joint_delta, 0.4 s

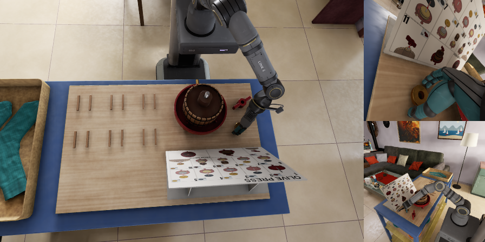R joints 1 50 37 87 -78 63 114, 564 133 844, 1 -1 -100, 71 -70 2, 57, tips 13 5 105, 17 74 106, 3 74 105. Torso joints 521. Base. Camera 793 -212 1692, -30 11 -95, 8 99 9

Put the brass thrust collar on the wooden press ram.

R500500500501499500501490t500504500i501494500m500493500
